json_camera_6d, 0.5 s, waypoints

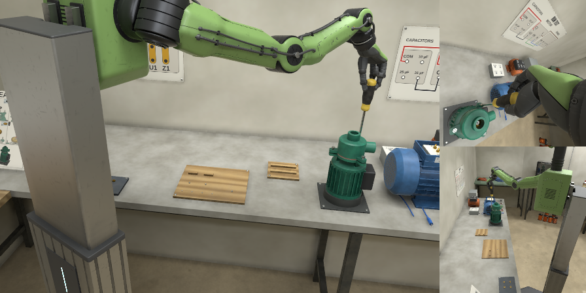R 473 -190 1220, 3 97 22, 80 -16 57, 23, tips 16 27 124, 24 65 125, 6 67 124, -10 40 62. Base. Camera 767, 2 -89 -46
{"arm": {"position": [0.473, -0.190, 1.220], "rotation": [-0.594, -0.164, 0.788, 0.804, -0.156, 0.574], "gripper": 0.023, "thumb": [0.016, 0.027, 0.124], "index": [0.024, 0.065, 0.125], "middle": [0.006, 0.067, 0.124], "ring": [-0.010, 0.040, 0.062]}, "base": [0.000, 0.000, 0.000]}

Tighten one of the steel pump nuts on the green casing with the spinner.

{"arm": {"position": [0.473, -0.188, 1.217], "rotation": [0.184, -0.631, 0.754, 0.979, 0.187, -0.082], "gripper": 0.008, "thumb": [0.017, 0.046, 0.118], "index": [0.023, 0.056, 0.123], "middle": [0.006, 0.057, 0.122], "ring": [-0.010, 0.041, 0.057]}, "base": [0.000, 0.000, 0.000]}
